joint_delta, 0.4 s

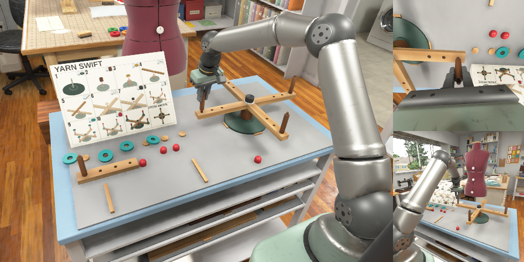R joints 12 39 31 81 -24 56 16, 664 80 175, 18 2 -98, -13 99 -1, 17. Torso joints 507. Base. Camera -119 496 714, 70 -36 -62, -42 -91 5

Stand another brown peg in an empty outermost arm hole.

R500509497505499489500483
